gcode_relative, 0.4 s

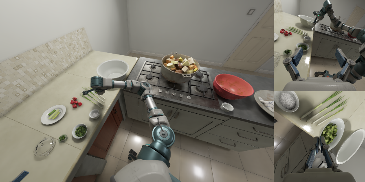R 581 -318 163, 42 -19 -89, 80 -39 47, 5. L 430 177 215, 15 -98 -14, -94 -19 27, 96. Base. Head -57 49. Camera 81 -82 730, 36 -54 -76, -84 -55 0

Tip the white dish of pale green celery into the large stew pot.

T1 G91 G1 X0.1 Y6.3 Z1.9 A-0.2 B0.0 C0.0 S0.0
T2 G91 G1 X0.1 Y6.7 Z-1.1 A-0.2 B0.0 C0.0 S96.0
M100 (base) -0.8 -5.4 -0.5
